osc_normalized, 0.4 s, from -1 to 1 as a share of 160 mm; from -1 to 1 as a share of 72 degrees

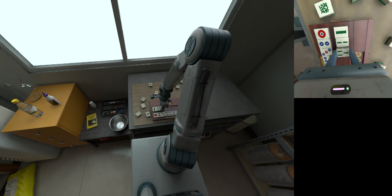R 412 -27 50, 0 0 -100, 100 2 0, 39. Base. Camera -2 142 735, 61 -7 -79, -11 -99 0

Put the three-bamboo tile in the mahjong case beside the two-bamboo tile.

[0.000, 0.017, -0.063, 0.000, 0.000, 0.000, 0.48, 0.000, 0.000, 0.000]
